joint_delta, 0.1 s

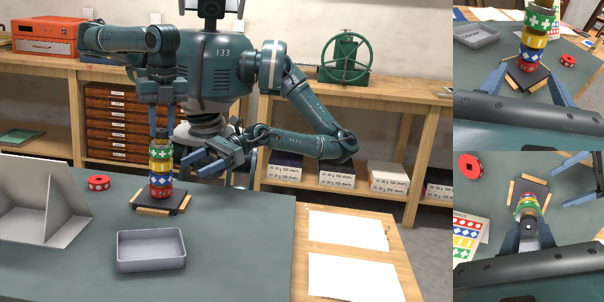R joints 106 7 -92 64 -75 97 -152, 523 -4 211, 0 0 -100, -50 87 0, 30. L joints 24 48 -46 129 23 -32 -152, 459 62 101, 69 -67 -26, -70 -71 -1, 72. Torso joints 357. Base. Camera 1483 294 546, -93 -14 -35, -17 98 6

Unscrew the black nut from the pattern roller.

R505497492498502496609510 B500500500
